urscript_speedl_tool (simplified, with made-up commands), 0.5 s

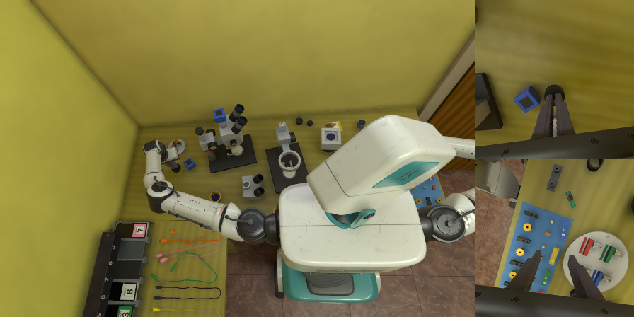R 445 1123 465, 0 100 0, -17 0 99, 57. L -502 1168 587, -4 98 17, -97 0 -24, 6. Base. Camera 1240, -14 88 45, 99 16 0

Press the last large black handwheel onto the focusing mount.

right: speedl(in_tool([0.000, 0.000, 0.000, 0.00, 0.00, 0.00]), a=5)
right: rq_move(141)
left: speedl(in_tool([0.064, -0.056, -0.071, 0.02, 0.02, 0.23]), a=5)
left: rq_move(255)
set_base([0.000, 0.000, 0.000])
